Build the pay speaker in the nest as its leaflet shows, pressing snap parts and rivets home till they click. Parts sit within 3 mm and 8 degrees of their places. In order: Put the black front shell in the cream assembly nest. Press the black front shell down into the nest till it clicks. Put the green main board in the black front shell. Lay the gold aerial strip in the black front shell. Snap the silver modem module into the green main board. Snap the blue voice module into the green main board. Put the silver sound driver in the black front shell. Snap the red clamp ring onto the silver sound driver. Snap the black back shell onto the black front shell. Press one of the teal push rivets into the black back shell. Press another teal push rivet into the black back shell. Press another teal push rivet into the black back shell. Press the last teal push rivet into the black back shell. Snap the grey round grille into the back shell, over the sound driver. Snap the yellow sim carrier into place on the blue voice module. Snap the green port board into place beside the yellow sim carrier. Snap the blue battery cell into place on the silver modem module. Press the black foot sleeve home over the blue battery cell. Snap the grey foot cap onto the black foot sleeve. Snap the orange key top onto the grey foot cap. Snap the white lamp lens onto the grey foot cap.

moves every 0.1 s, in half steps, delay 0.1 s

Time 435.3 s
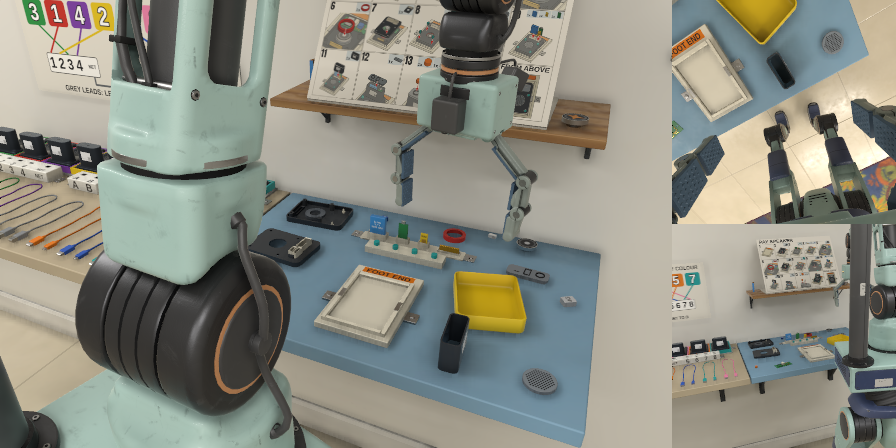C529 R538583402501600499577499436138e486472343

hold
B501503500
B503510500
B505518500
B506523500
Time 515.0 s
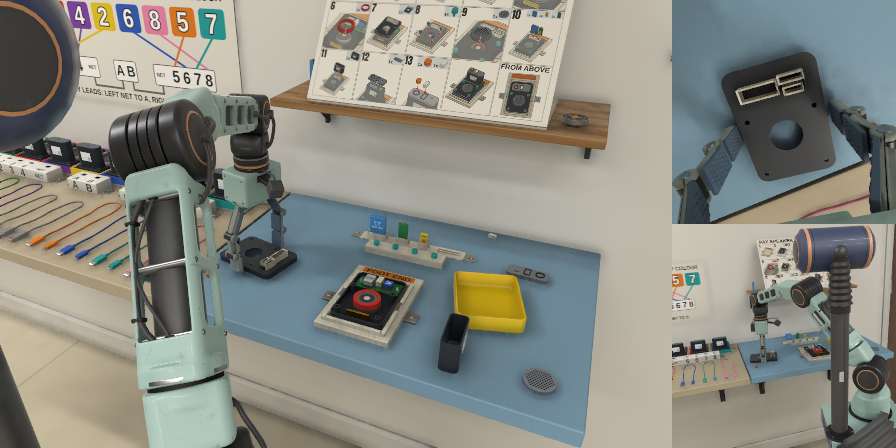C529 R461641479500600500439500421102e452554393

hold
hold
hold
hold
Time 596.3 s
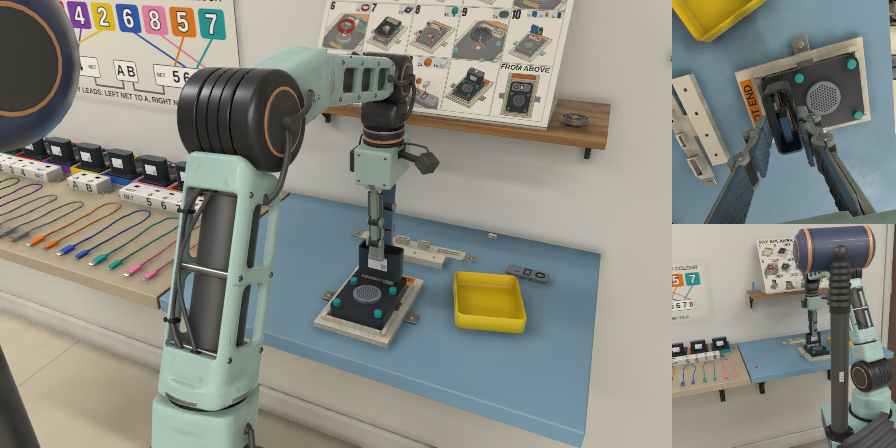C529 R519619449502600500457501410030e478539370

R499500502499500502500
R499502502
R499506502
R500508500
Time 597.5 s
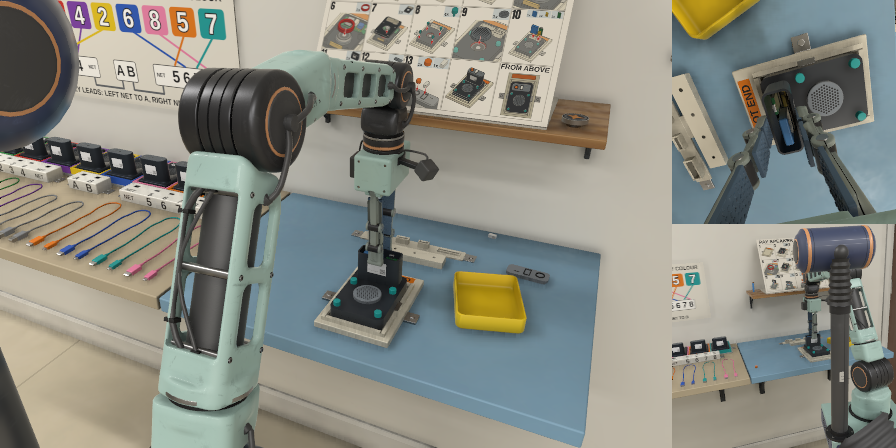C529 R519622449501600500457501410030e478540371

hold
R501520498
R500522500
R500524500
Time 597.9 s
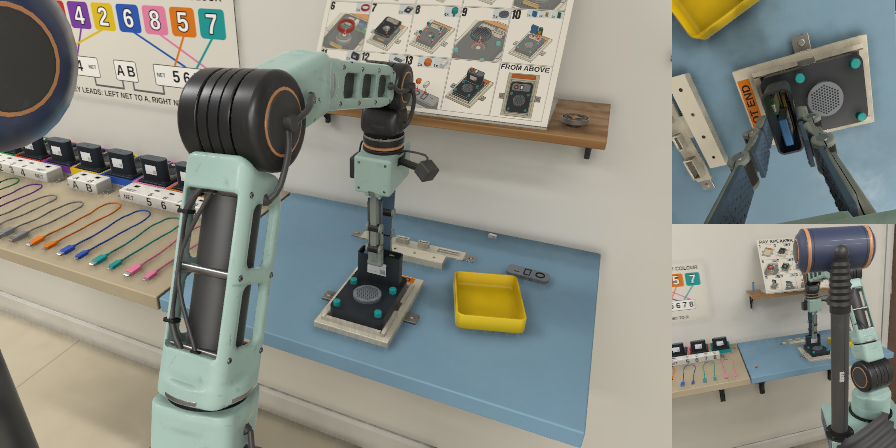C529 R519622449501600500457501410030e478540371

R501524498
R501526498
R501502503
R500502500
hold
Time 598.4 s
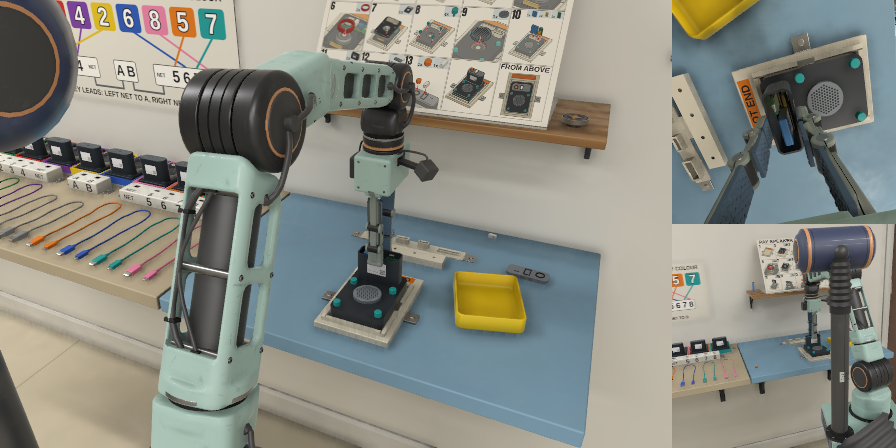C529 R519622449501600500457500410030e478540371

hold
hold
hold
R500502500500500500540
R501502498500500500540
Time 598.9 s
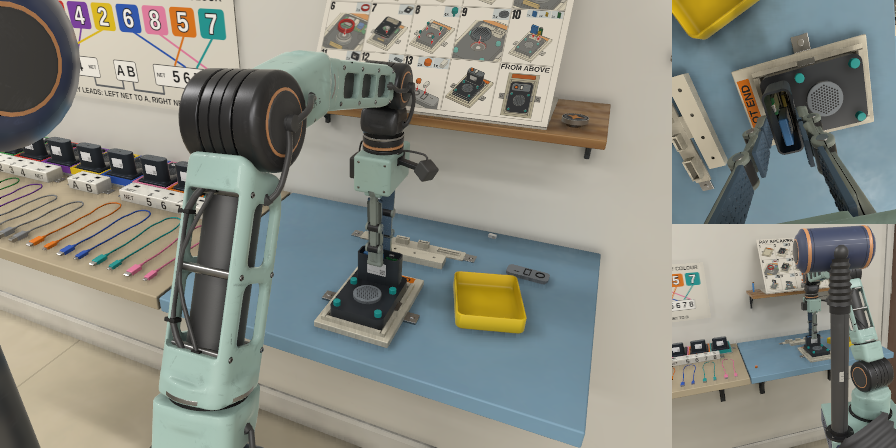C529 R519622449501600500457501410030e478540371

R501500498500500500540
R500500500500500500540
hold
hold
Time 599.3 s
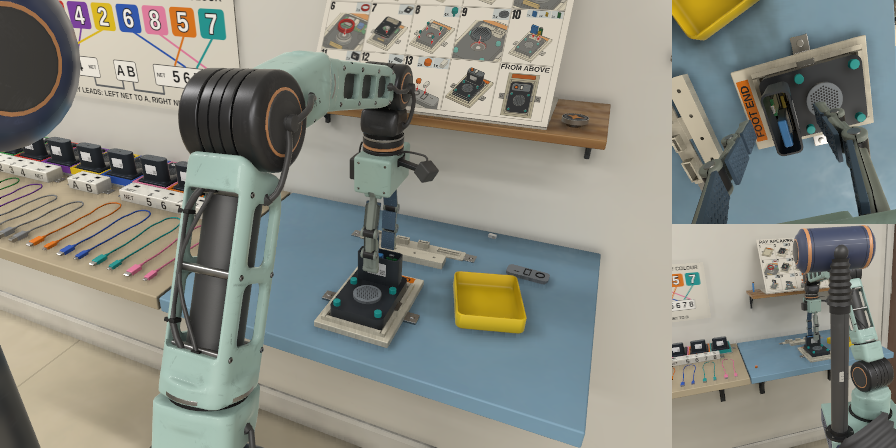C529 R519622449501600500457500410078e478540371

hold
R504488499500496500500
R510470501499492497500
R531472502497480495500
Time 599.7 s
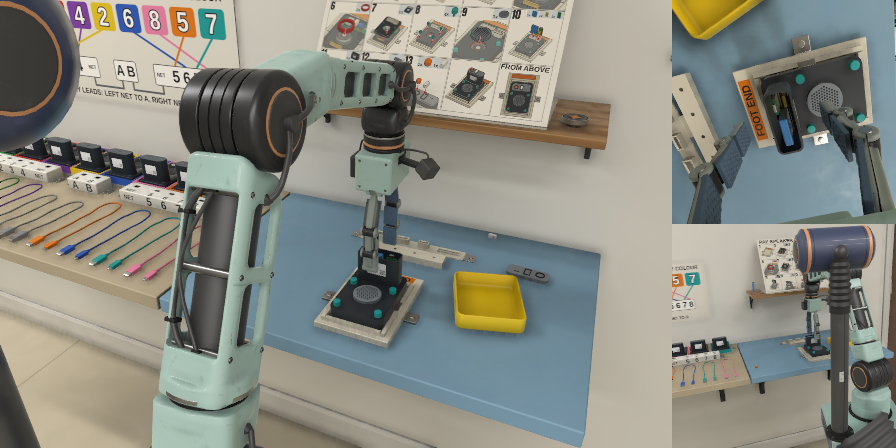C529 R519620449502600500459501409084e478540371

R556492504497466491500
R578510505497456489500
R589518504499448485500
R600522504500442481500
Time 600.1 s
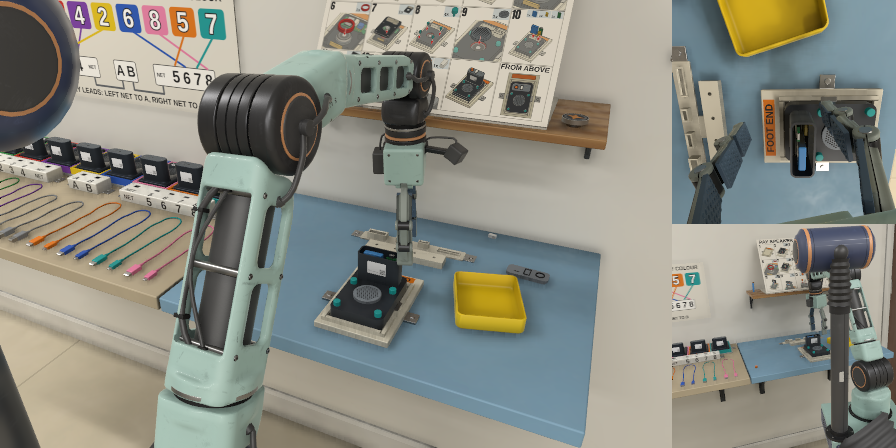C529 R533619450509600499485500401084e482542374

R608522504503436480500
R612524506504434480500
R616526505507432479500
R613526508511434480500
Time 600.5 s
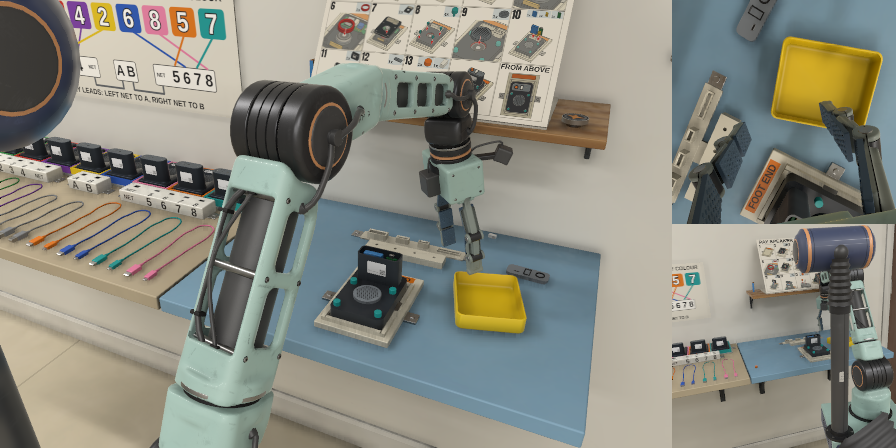C529 R557624451521597508533500406084e489544375

R611528509512436483500
R601528514511440485500
R588526521513446487500
R566524528512456489500
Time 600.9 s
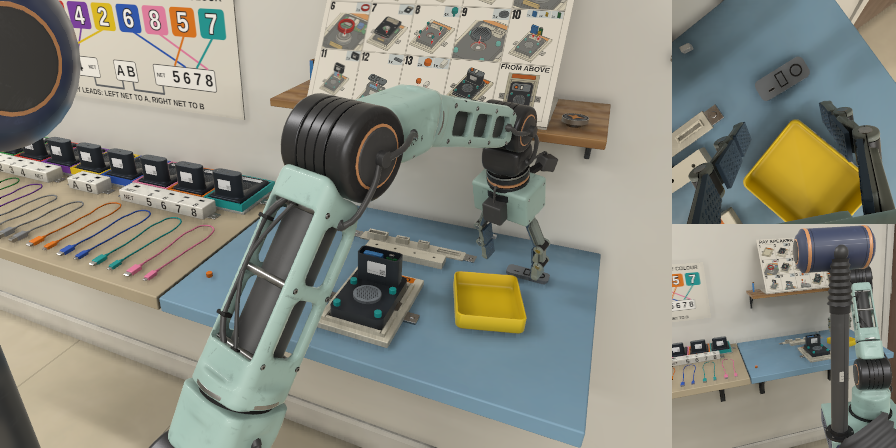C529 R580630453524594525573500432084e501547373

R546522532511464493500
R525516527508476494500
R511506512
hold
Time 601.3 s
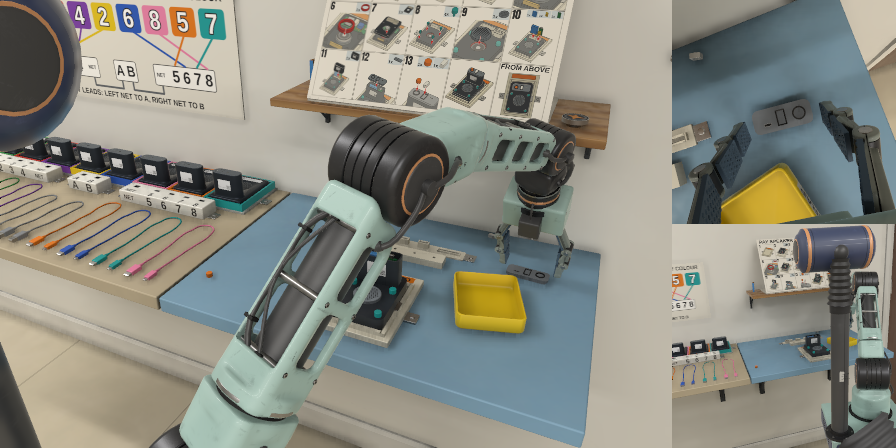C529 R589635458521591536587500450084e512553373

hold
R499502502
R500508506
R499516508
R501516509
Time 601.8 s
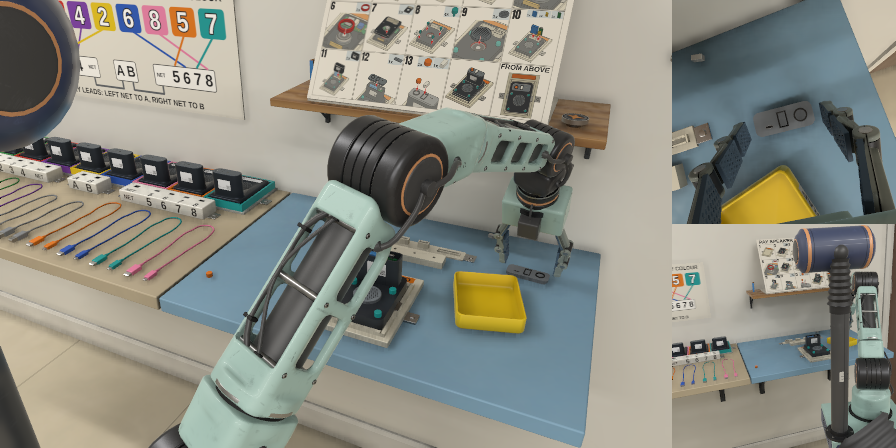C529 R588635459522591536587500450083e512554373

R502516507
R504514506
R504514506
R503510505
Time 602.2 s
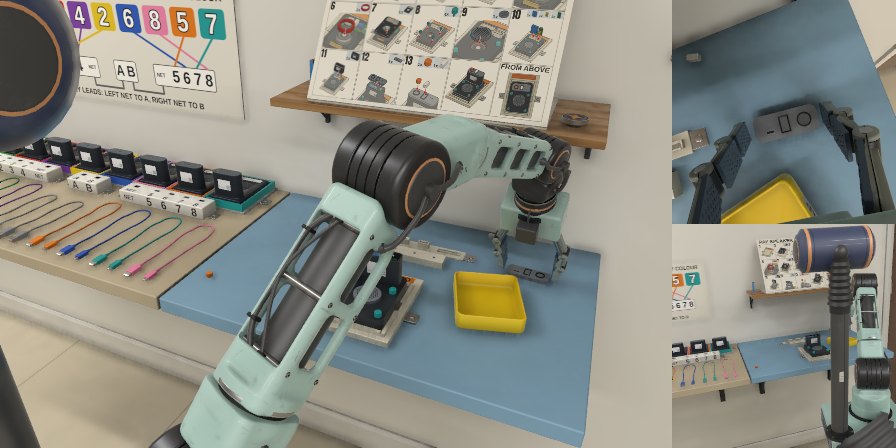C529 R589639461521591536587500450084e513555374

R501508503
hold
hold
hold
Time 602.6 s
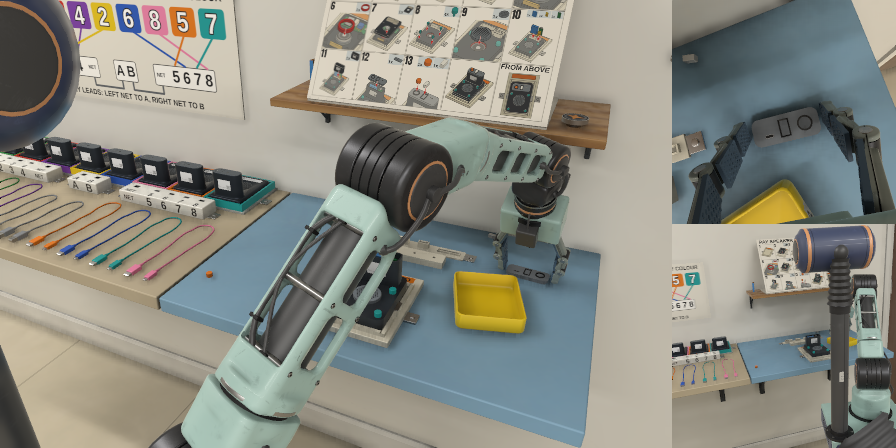C529 R589640461522591536587500450084e514556375

R500500500501500503477
hold
R500500500500500500500
hold
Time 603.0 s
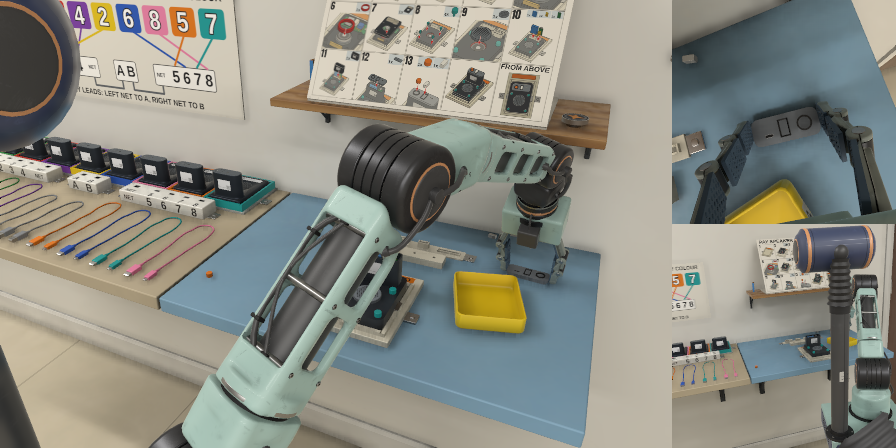C529 R589640461521591537586501450076e514556375

hold
hold
R501498498500502500500
R501484492500512500500
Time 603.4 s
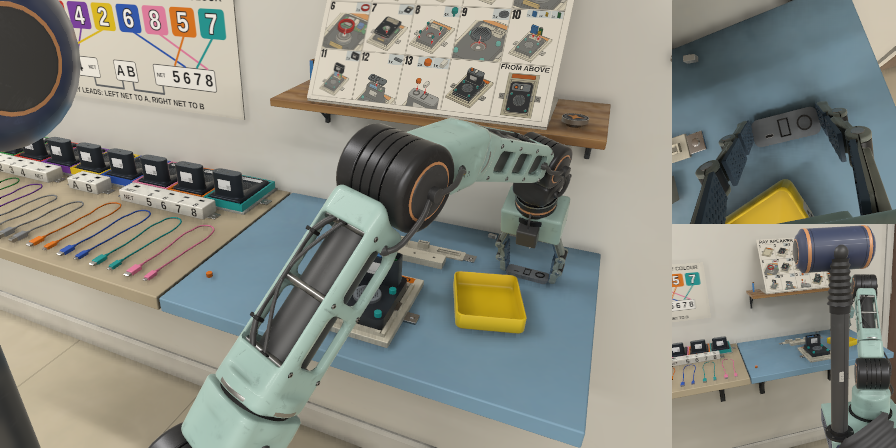C529 R589640461521591537586500450075e514556375

R499470483500522500500
R499468466500532500500
R499478447500542500500
R499486432500550500500
